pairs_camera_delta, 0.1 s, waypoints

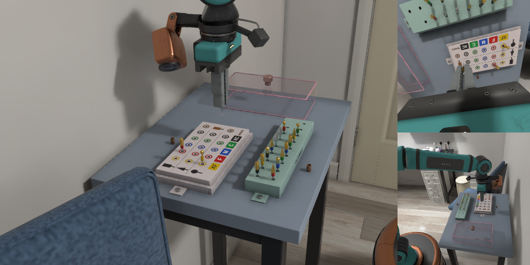R 42 -64 850, 5 88 47, -42 44 -79, 6. Camera 442, -5 -88 -47

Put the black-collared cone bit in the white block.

position x=-17 y=+16 z=+6 rotation rx=-0.2 ry=-0.1 rz=+0.3
